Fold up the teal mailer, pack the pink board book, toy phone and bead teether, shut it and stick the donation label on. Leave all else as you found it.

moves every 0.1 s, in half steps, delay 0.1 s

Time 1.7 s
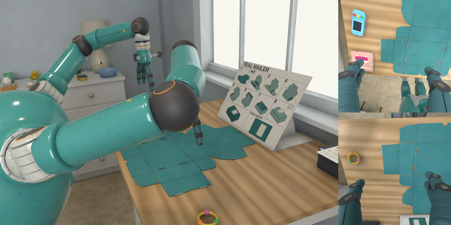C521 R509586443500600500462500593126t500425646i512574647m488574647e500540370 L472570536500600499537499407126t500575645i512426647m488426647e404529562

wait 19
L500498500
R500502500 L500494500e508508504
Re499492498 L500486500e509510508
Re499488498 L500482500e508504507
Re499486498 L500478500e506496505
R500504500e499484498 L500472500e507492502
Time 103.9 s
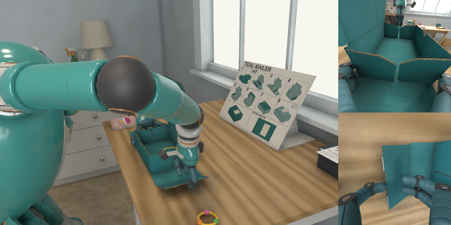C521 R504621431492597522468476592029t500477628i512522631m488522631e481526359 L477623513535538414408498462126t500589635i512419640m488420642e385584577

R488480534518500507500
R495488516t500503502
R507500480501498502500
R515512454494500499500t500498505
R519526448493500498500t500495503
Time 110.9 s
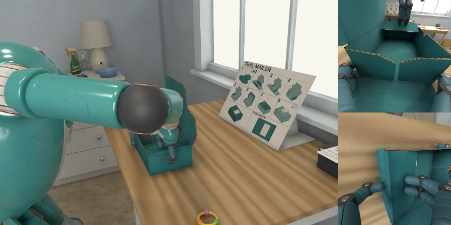C521 R489614462487591540469458585038t500472630i512527630m488526630e486539368 L477623512535537414407498462126t500589636i512418640m488420642e385585576

R500526500469502478500t500503499i500498500m500498500
R500528497472502476500
R502526496477504472500
R502524496483504470500t500502500i500498500m500499500
R502520496490504470500m500499500
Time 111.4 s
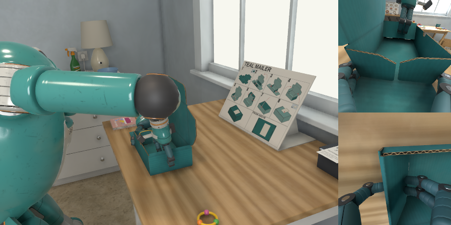C521 R490621462511598514465491593034t500474628i512526630m488524630e491539382 L477623512535537414407498462126t500589636i512418640m488420642e385585576

R502518496497502472500i500497500m500499500
R502516496502502473500t500501500m500499500
R501512494506500478500t500502500i500497500m500498500
R501508494505500486500
R502506496t500502500i500497500m500498500
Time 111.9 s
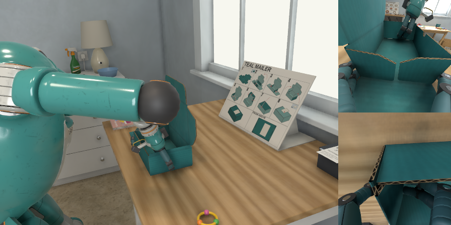C521 R491625461534593514466498594030t500477629i512524630m488523630e492543386 L477623512535537414407498462126t500589636i512418640m488420642e385585576

Rt500502499i500496499m500498499
Rt500503499m500498499
R500500500t500503499i500496499m500497499 L500500500500500500500
Rt500503499i500495499
Rt500503499i500495499m500497500
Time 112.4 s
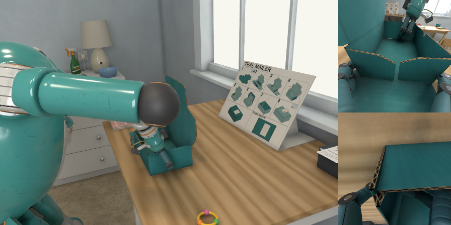C521 R491625460535593514466498594024t500480628i512522629m488520629e492544385 L477623512535537414408498462126t500589636i512418640m488420642e385585577

Rt500504499i500495499m500497500 Li500500499
Rt500505499i500494499m500496500
Rt500505498i500493498m500496499
Rt500506498i500493498m500495498 Lt500482508i500517507m500527508
R502502499t500507497i500492497m500494498 L500502500t500480509i500519508m500530508
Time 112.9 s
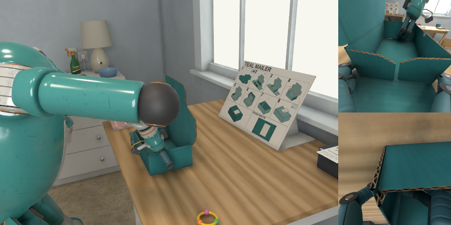C521 R491625460535593514466498594019t500482628i512519630m488517629e492544385 L477623512535537414408498462126t500589636i512418639m488420642e385585577

R502504496 L500504500500500503500
R504504495t500508497i500492497m500494498 Lt500474512i500522508m500535509
R504504495i500492496m500493497 Li500523508m500534509
R502506496t500508497i500491496m500492497
Ri500490496m500491496
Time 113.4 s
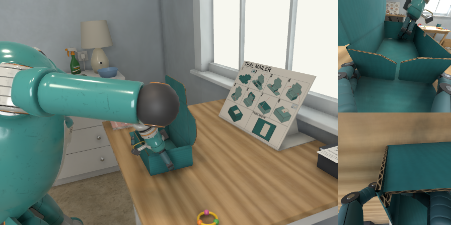C521 R491625460535593514466498594015t500485627i512518630m488516629e492544385 L477623512535537414408498461126t500590635i512422642m488422643e385585577

Rt500508497 Lt500474512i500524508m500532509
R502506499500500500500i500489496m500490496
Rt500509497i500489495
Lt500475512i500526508m500531508
Rt500510496i500489494m500489495
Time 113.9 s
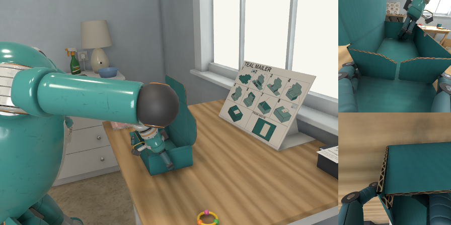C521 R491626460535593515466498594013t500485627i512516630m488515630e492544384 L477623512536538414408499461126t500591635i512422643m488422644e385584577

R500506500
Rt500511495i500488493m500488494 Lt500475511i500527507m500529507
hold
L500500500500500500500i500528508m500528507
Rt500512495i500487493m500487493 L500500500
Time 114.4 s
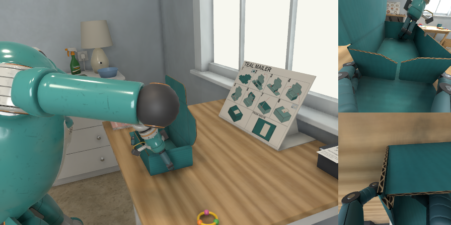C521 R491626459535593514466498594012t500486627i512516630m488515630e492544384 L477623512536538415408499461126t500592635i512423643m488423644e385584577

Li500529508m500526507
Rt500513494i500486492m500486492
Lt500481510i500522507m500519506
L499502498500504503500t500494504i500507503m500506502
Rt500514493i500485491m500485491 L498504497t500501499i500499500m500499499
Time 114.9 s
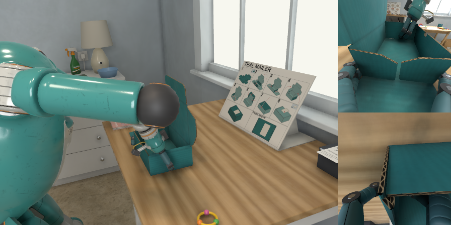C521 R491626459535593514466498594011t500486627i512515630m488514630e492544384 L477623512536537415408499460126t500592634i512423644m488423644e384585577

L498504497500504503500t500502498i500498500m500498499
Lt500503497i500498501m500498499
Lt500504496i500499500m500497498
Lt500508493i500486489m500483489
Li500474480m500475482
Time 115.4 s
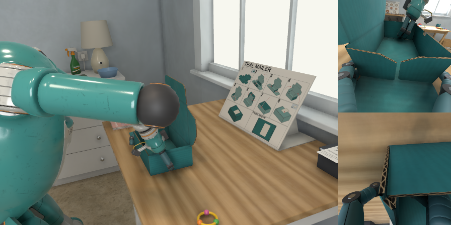C521 R492626459535593514466499594009t500487626i512514630m488513629e492544384 L477623512534538414408498462126t500596630i512417642m488418642e385585576

Li500478483m500481487
Li500490493m500492494
Rt500513494 Li500498499
L500500500i500499499
L498498504i500501501
L484490525502500496500
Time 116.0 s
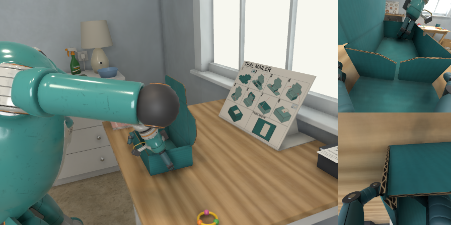C521 R492626459535593514466498594009t500487626i512514630m488513629e492544384 L477623512534538414407498462126t500602626i512397628m488398629e385585576

L468478547503500490500
R498504501t500512495 L464460559
L470446563500500497500
L474434565
L476436561
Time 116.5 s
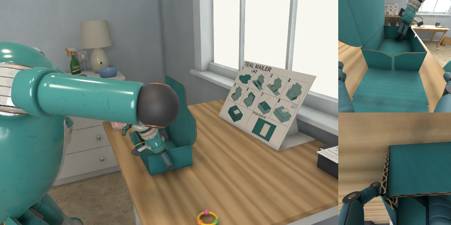C521 R492626459535593514466498594009t500488626i512514630m488513629e492544384 L470615524536538415408502462126t500602626i512397629m488398629e376579582

L486458538
L495486514e494484509
hold
hold
hold
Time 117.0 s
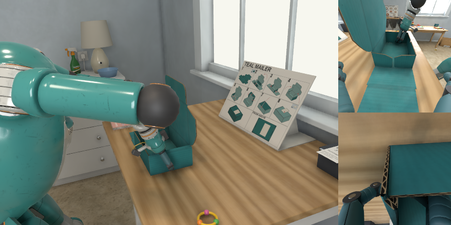C521 R492626459535593514466498594009t500488626i512514630m488513629e492544384 L466606532536538415408502462126t500602626i512397629m488398629e372572586

Lt500499501i500501501m500501501
Lt500494506i500507505m500507505
Lt500484513i500517512m500517512
Lt500477517i500524515m500523515
Rt500511496i500486491m500485490 Lt500479514i500522513m500521513
hold
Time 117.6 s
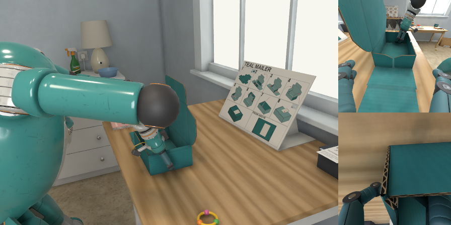C521 R492626459535593514466498594009t500488626i512514630m488513629e492544384 L466606532536537415407502462126t500584640i512416641m488416641e372572586

hold
hold
hold
L501490492509512488500t500492500i500508500m500508500
L500480483518526477500t500488500i500512500m500512500
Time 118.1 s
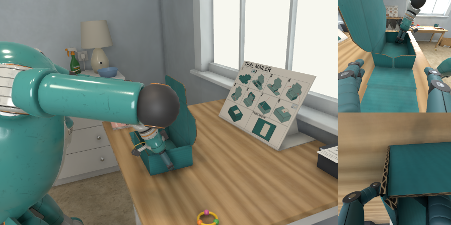C521 R492626459535593514466498594009t500487627i512513630m488513629e492544384 L466606532536538415407504463126t500575646i512426647m488426647e372572586

L499476478520532473500t500489500i500511500m500511500
L498476477520532473500t500491499i500511499m500510499
L499478478520530473500t500493500i500511500m500511500
L499478478520530473500t500494500i500511500m500511500
L500476477518532474500t500494500i500512500m500512500
